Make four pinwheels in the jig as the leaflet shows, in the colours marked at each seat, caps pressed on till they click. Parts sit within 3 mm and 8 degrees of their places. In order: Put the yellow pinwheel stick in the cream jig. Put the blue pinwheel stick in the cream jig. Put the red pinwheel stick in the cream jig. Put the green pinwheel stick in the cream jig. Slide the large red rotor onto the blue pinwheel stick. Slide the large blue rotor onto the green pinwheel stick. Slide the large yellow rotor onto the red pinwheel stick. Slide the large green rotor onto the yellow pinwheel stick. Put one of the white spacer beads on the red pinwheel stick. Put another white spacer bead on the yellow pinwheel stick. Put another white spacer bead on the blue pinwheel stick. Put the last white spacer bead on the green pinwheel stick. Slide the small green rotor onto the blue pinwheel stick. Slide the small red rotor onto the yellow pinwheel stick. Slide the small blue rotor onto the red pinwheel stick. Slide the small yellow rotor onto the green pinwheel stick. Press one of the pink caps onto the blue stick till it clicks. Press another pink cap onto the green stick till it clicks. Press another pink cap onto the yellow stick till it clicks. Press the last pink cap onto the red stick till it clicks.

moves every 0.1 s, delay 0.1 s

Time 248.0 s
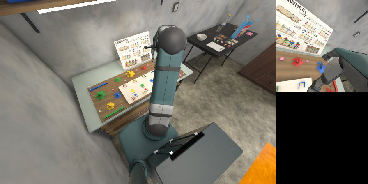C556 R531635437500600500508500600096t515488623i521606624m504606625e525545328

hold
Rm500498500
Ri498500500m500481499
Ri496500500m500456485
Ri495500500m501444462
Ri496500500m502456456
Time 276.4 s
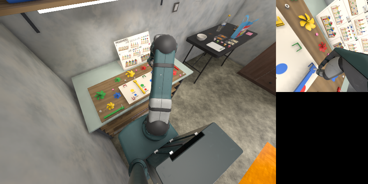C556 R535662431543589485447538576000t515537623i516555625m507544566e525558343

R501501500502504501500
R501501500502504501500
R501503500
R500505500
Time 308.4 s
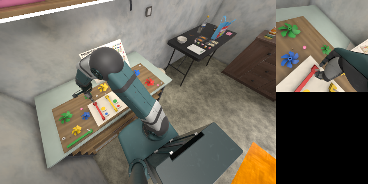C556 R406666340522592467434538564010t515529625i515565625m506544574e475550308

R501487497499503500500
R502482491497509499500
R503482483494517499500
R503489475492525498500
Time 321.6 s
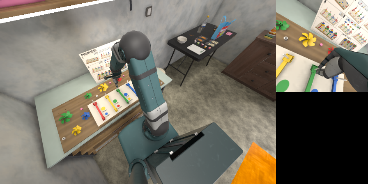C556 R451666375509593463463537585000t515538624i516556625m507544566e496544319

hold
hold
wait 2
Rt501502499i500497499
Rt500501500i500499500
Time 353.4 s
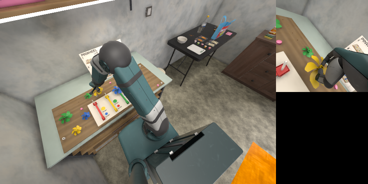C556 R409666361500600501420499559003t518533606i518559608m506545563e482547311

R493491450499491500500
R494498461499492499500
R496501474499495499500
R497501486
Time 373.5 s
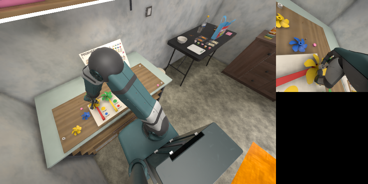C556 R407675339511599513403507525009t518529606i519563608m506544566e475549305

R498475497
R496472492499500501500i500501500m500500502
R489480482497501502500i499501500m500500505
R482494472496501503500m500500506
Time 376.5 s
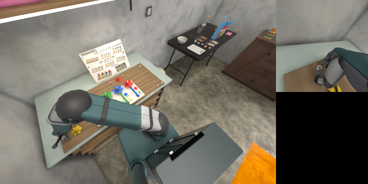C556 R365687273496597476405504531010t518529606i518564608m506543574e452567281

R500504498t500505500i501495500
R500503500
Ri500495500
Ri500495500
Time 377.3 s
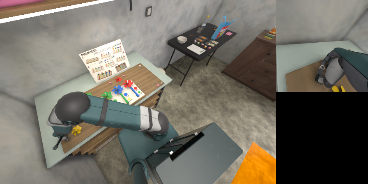C556 R365689272496597475405504531005t518532606i518559608m507543573e451569280

R500488500t500503499m500500497
R500485500m500500497
R500486500m500500497
R500492500m500500497
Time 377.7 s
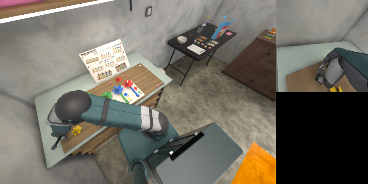C556 R365685272496597475405504531003t518533606i518559608m507544569e452566280

hold
hold
R505497505500501500500
R510494512500502500500
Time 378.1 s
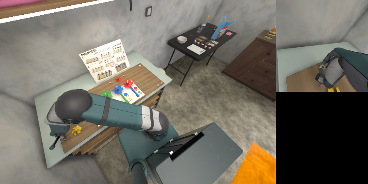C556 R365683272496597475405504531003t518533606i518559608m507544566e453565280

R518490523500504500500
R524487532500506500500
R530485539500508500500
R532485542500508500500
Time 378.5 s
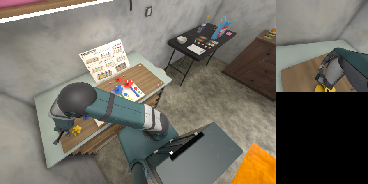C556 R372679280495597476407504536003t518533606i518559608m507544566e458559284

R532486543500509499500
R532486543500509499500
R532487544500510500500
R533487544500510500500
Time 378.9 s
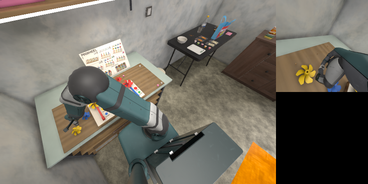C556 R385673297492597476412504548003t518533606i518559608m507544566e468551291

R533488545500511499500
R533489545500511499500
R533490545500511499500
R534490545500512500500
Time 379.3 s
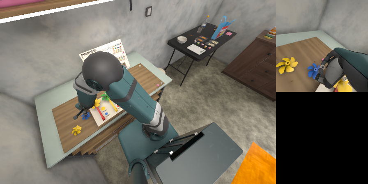C556 R398668315488597478421504561003t518533606i518559608m507544566e477545296

R534491546500512500500
R534493546500512500500
R534495547500513499500
R535497547500513499500i501496498
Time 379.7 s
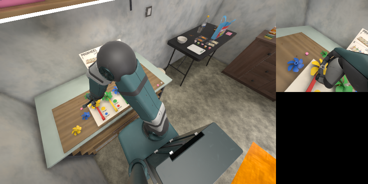C556 R411665333484597480432504574003t518533606i518559608m507544566e486541301

R534499545501512500500
R531499541501511500500
R524500532500509500500
R516500522500506499500
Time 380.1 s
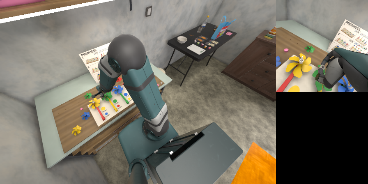C556 R424664350481597483446504584003t518533606i518559608m507544566e492540305

R508500512
hold
R502500502
hold
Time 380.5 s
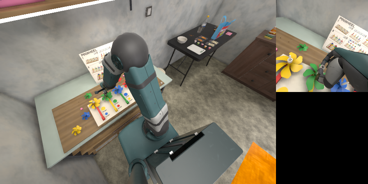C556 R428664355481597484451504587003t518533606i518559608m507544566e493540307

hold
hold
R500500500
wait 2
R500502500
R501504500
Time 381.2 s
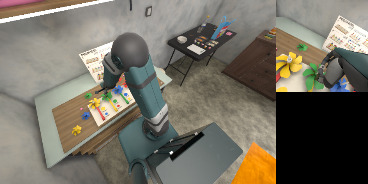C556 R428664356481597484451504587003t518533606i518559608m507544566e493540307

R501508500
R501512500
R500519500
R500523500
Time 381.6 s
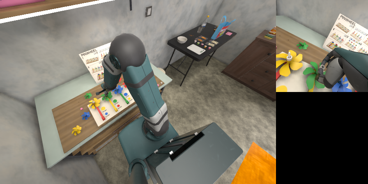C556 R429668356481597485451504587003t518533606i518559608m507544566e491541309

R500519500
R500512500500501501500
hold
R501502500500500500500t500501500
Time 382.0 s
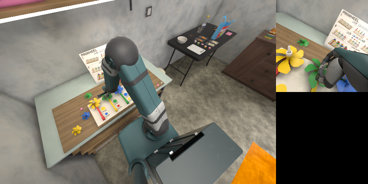C556 R428675356480597484451504587003t518533606i518559608m507544566e486545313

hold
hold
hold
R500501500t500501500i500499500
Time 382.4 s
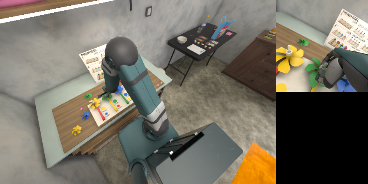C556 R429675356481597485451504587003t518533606i518559608m507544566e486545313

Rt500499500i500501500
Rt500496501i500503500
Rt500495501i500504500
R500499500
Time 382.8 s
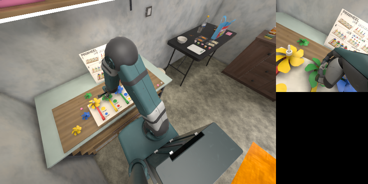C556 R429675356481597485451504587006t518531607i518561608m507544566e486545313

R500493500t500500499i499503500m500500503
R503486501t500501499m500500505
R512480504500502500500m500500506
R523478507501504499500m500500505
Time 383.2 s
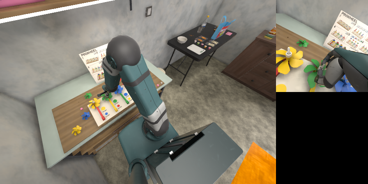C556 R430671356481597485452504587010t518529607i518564608m507543570e488544312

R537485512501506499500
R548494516502508498500
R554500518502509497500
R556503519502510497500
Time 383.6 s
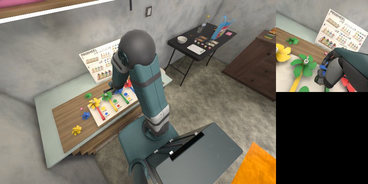C556 R445666361481598489460503592010t518529607i517565608m507543574e498539308

R556505519502511497500
R557507519502511497500
R557509520501512497500
R557510520501512496500
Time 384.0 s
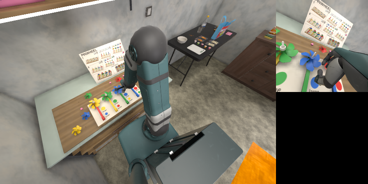C556 R468668368483598494475502597010t518529607i517565608m507543574e505538310

R557510521501512496500
R558510520501512496500
R558510519501512496500
R559510518501512496500
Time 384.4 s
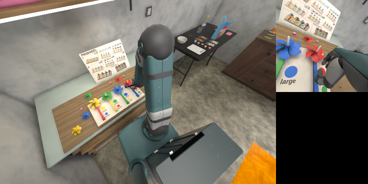C556 R490672376486599497492502600010t518529607i517565608m507543574e511539315

R559510518501512496500
R559510519501512496500
R559510519501512496500
R558510519500511496500
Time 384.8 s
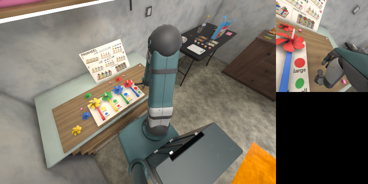C556 R512676384490600500509501600010t518529607i517565608m507543574e518541322

R559510518500510496500
R559510518500510496500
R558510518500509497500
R558510518500508496500
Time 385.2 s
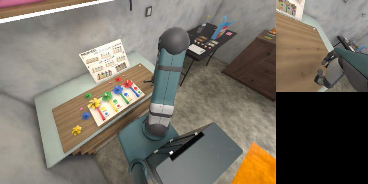C556 R535680392495600501523501597010t518529607i517565608m507543574e528546329

R556510517500508496500
R553509516499507497500
R541507512499505498500
R527505507500503498500
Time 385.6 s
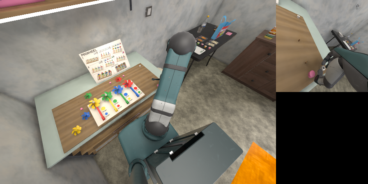C556 R556684399499600500533501594010t518529607i517565608m507543574e538551334

R514502503
hold
hold
R501500500
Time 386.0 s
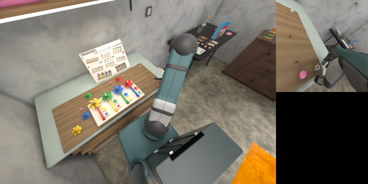C556 R561685400500600500535500594010t518529607i517565608m507543574e541553335

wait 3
R499502500
R497504501
R496506502500499500500
R496508502
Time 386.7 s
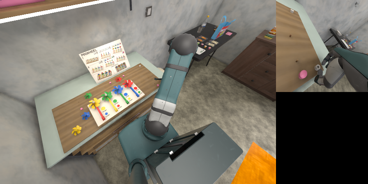C556 R560686400500600500535500594010t518529607i517565608m507543574e541554336

R497507501500499500500
R499505500t500505500i501494500
R500502500
R500502500
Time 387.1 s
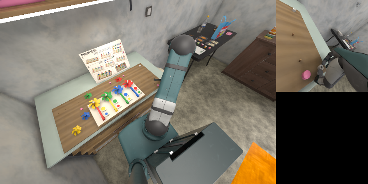C556 R559688401500600500533500594009t518530607i518564608m507543574e541556338

Rt500501500i500497500
Rt500499499i500498499
Rt500500498i500497498m500500497
R500499500t500502498i501496498
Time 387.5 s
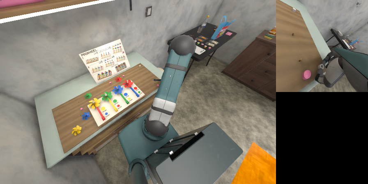C556 R559689401500600500533500594004t518532607i518559609m507543574e541556338

R500494500m500500497
R500489500m500500497
R500486500m500500497
R500486500t500501500m500500497
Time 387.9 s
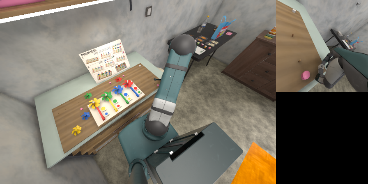C556 R559687401500600500533500594003t518533606i519559608m507543570e541554337

R500491500
hold
hold
R493497500500498500500
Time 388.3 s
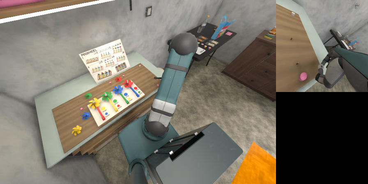C556 R559683401500600500533500594003t518533606i519559608m507543567e540552334

R484494498500497500500
R470488497500494500500
R458484496500491500500
R450482495500489500500
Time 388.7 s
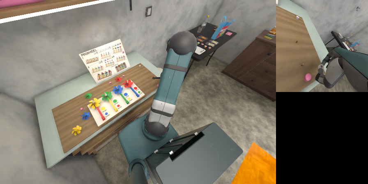C556 R553680400500600500529500596003t518533606i519559608m507543567e536550332

R446482495500488500500
R444482495500487500500
R443484495499487501500
R442486494499487501500
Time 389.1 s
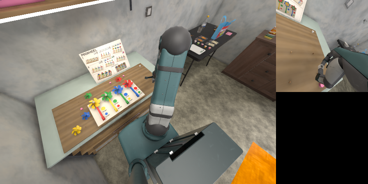C556 R532673398501600500512499599003t518533606i519559608m507543567e527544326

R442487495500486501500
R441488494500486500500
R440490494500486501500
R440493494500486501500
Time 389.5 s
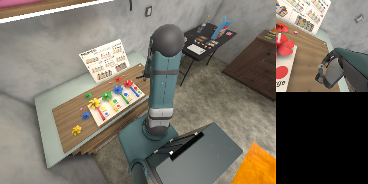C556 R510667395501600500492500600003t518533606i519559608m507543567e519540320

R440494494500486501500
R441495494499486501500
R445495494499488501500
R458497495500491501500
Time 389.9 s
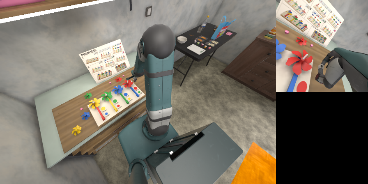C556 R487665393501600500473500596003t518533606i519559608m507543567e511540317

R472499497500494501500
R485500498
hold
hold
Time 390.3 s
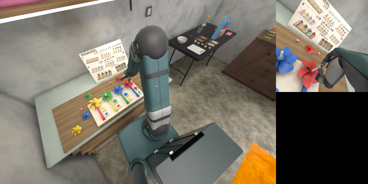C556 R475664392500600500464500593003t518533606i519559608m507543567e507540317

hold
hold
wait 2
R500501500
R500504500
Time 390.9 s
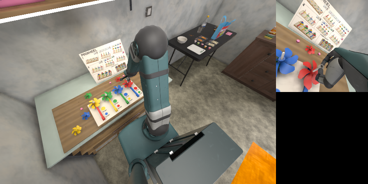C556 R474664391500600500464500593003t518533606i519559608m507543567e507540317

R500508500
R500513500
R501519500
R500522500
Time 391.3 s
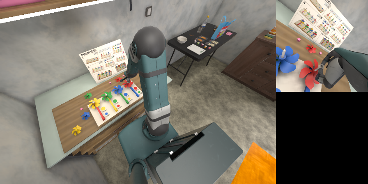C556 R474668391500600500464500593003t518533606i519559608m507543567e506542320

R500518500
R500511500
hold
R500501500
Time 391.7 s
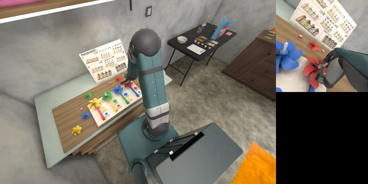C556 R474675391500600500464500593003t518533606i519559608m507543567e504545325

hold
hold
R500501500i500498499
Rt500499500i500499500
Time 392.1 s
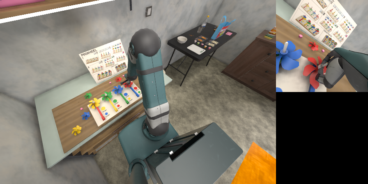C556 R474675391500600500464500593003t518533606i519559608m507543567e504545325

Rt500498500i500502500
Rt500495502i500504500
Rt500496500i500504500
R501499500i500504500
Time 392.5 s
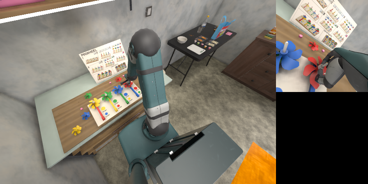C556 R474675391500600500464500593007t518530607i518561608m507543567e504545326

R501493501t500500499i499503500m500500503
R501485503m500500505
R505480511500501500500m500500506
R510480522500504500500
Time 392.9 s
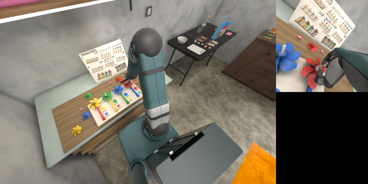C556 R475671392500600500464500593010t518529606i518565608m507543571e505544324

R516491536500506500500
R520504546500507500500
R523512551500508500500
R524514552500508500500m499500501
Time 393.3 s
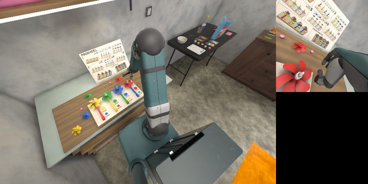C556 R481669408500600499473501596010t518529606i517565608m507543573e507546327

R525514552501507500500
R525514553501506500500
R525515553501506500500
R525515552501506500500
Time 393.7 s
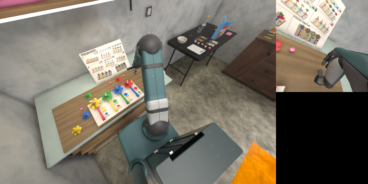C556 R490674429500600499482501598010t518529606i517565608m506543574e510556341

R525515552501505500500
R525514551501505500500
R523515550501504500500
R522514547501504500500
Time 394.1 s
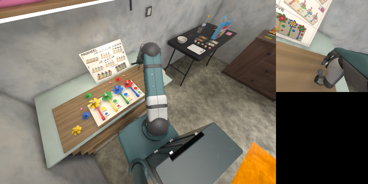C556 R500681451500600499490501600010t518529606i517565608m506543574e513571353

R517512536501503500500
R511508523
R505503511
hold
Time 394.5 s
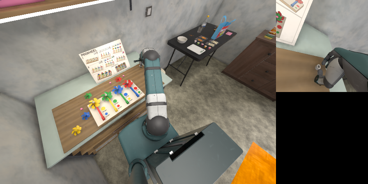C556 R506685464500600499493501600010t518529606i517565608m506543574e516585361

hold
hold
hold
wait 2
R499502500
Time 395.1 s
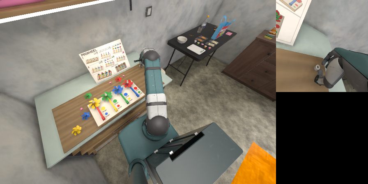C556 R506685464500600500494500600010t518529606i517565608m506543574e516586361

R498504500
R496507500
R496508500
R497507500
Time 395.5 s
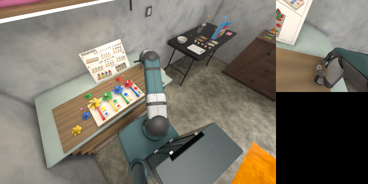C556 R505687464500600500493500600010t518529606i517565608m506543574e516587362

R499505500t500505500i501494500
R499503500
hold
Ri501494500
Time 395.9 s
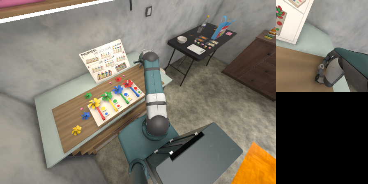C556 R504689465500600500493500600004t518533607i518561608m506543574e515588362

Rt500499499i500498498m500500499
Ri500498498m500500497
Rt500503498i500497498
R500495500m501500497
